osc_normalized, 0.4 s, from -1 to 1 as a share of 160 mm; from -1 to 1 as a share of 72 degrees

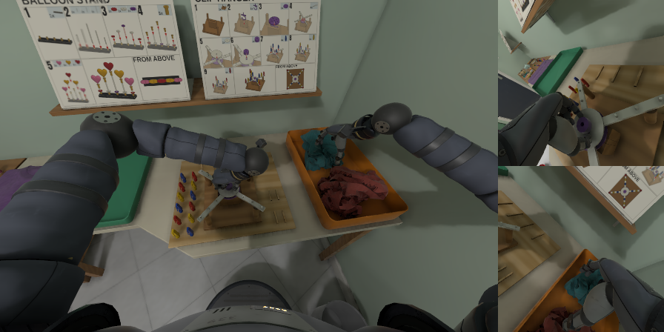R 564 -287 219, 0 1 -100, 95 32 0, 92, tips 15 -7 124, 24 101 125, 6 100 125, -10 40 66, -21 40 60. L 477 75 127, 1 0 -100, -40 -92 -1, 20, tips 15 -22 124, 15 -72 125, 6 -43 74, -10 -40 66, -22 -39 60. Base. Head 0 49. Camera 129 -1 637, 66 0 -75, 0 -100 0

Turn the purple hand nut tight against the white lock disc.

[0.000, 0.000, 0.000, 0.000, 0.000, 0.000, -0.93, 0.000, 0.000, 0.000, 0.000, 0.000, 0.000, 0.000, 0.000, 0.000, 0.000, 0.000, 0.000, 0.000, 0.000, 0.000, 0.002, -0.001, -0.004, 0.000, 0.000, 0.000, 0.69, -0.001, -0.026, 0.000, -0.005, 0.021, 0.000, 0.000, 0.000, 0.000, 0.000, 0.000, 0.000, 0.000, 0.000, 0.000, 0.000, 0.000, 0.000, 0.000, 0.000]
